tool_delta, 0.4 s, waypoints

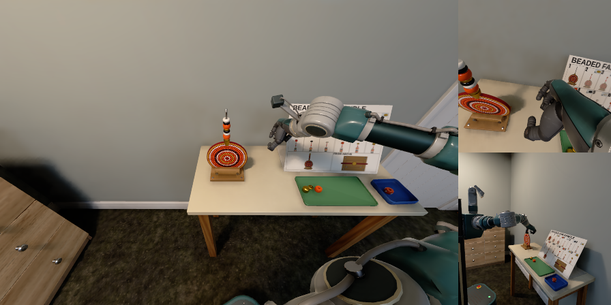R 142 348 439, -41 91 11, 26 0 97, 23, tips 17 20 106, 17 74 107, 6 44 74, -10 41 65, -22 39 59. Base. Head -25 42. Camera 555, 0 67 74, 100 0 0

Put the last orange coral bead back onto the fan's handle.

R349496529487500529501t500499500i500500500m500500500r500499501l500500500 B500500500 E501500
